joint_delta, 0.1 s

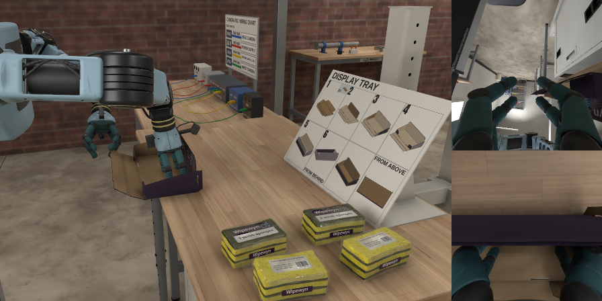R joints 90 24 -108 101 -101 71 -10, 452 -47 17, 13 0 -99, -2 -100 0, 95, tips 18 -56 131, 19 56 131, -19 56 131, -19 -55 131. L joints 76 88 -114 132 -51 38 7, 276 141 41, -7 -81 -58, 100 -2 -9, 30, tips 19 24 131, 19 -23 131, -19 -24 131, -19 23 131. Torso joints 778. Base. Camera 277 -1018 460, 30 89 -36, 95 -32 -1

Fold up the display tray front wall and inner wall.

R494500494499487490506501t500500500i500500500m500491502r500501501 L529516536527481511542499t500499500i500499500m500500500r500500501 B500500500
